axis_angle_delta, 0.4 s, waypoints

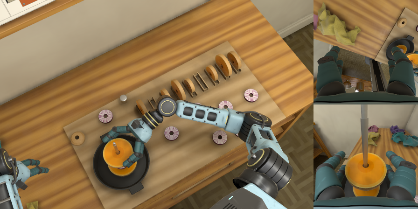R 483 -56 167, 18 94 -27, 98 -19 0, 90, tips 19 -53 131, 19 53 131, -19 54 131, -19 -54 130. L 596 203 293, 0 0 -100, 0 -100 0, 112, tips 19 66 131, 19 -66 131, -19 -66 131, -19 66 131. Base. Camera 145 127 1408, 25 -29 -92, -78 -62 -2

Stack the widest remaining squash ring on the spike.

right position: -0.1 -0.1 -8.7; rotation: -0.95 0.09 -0.29 0.5; gripper: 9.0; index: 0.0 0.0 0.0; middle: 0.0 -2.4 0.1; ring: 0.0 2.4 0.2
left position: 0.0 0.0 0.0
base: 0.0 0.0 0.0
